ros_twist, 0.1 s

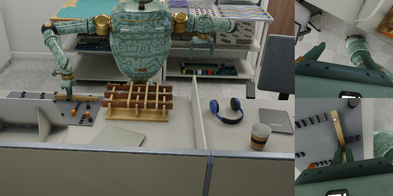R 369 -451 36, -1 0 -100, -98 22 1, 11. L 333 326 234, 0 0 -100, 0 -100 0, 110. Base. Camera 2011 -216 1007, -84 11 -52, 13 99 1

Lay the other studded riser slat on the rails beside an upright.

right_twist: {linear: {x: 0.001, y: -0.001, z: 0.177}, angular: {x: 0.00, y: 0.00, z: 0.00}}
right_gripper: {position: 0.000}
left_twist: {linear: {x: 0.000, y: 0.000, z: 0.000}, angular: {x: 0.00, y: 0.00, z: 0.00}}
left_gripper: {position: 0.110}
cmd_vel: {linear: {x: 0.000, y: 0.000}, angular: {z: 0.00}}
